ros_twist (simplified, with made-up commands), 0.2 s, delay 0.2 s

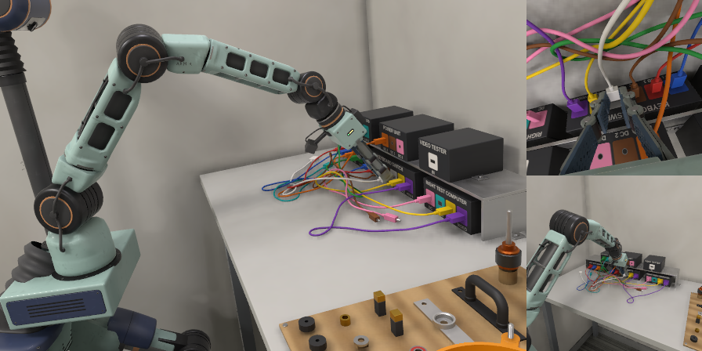R 722 117 49, 57 13 -81, -21 98 0, 19. Base. Camera 464 -976 444, -2 95 -32, 99 -3 -14

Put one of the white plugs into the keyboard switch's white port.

twist: {linear: {x: 0.013, y: 0.001, z: -0.001}, angular: {x: 0.00, y: 0.00, z: 0.00}}
gripper: {position: 0.000}
cmd_vel: {linear: {x: 0.000, y: 0.000}, angular: {z: 0.00}}
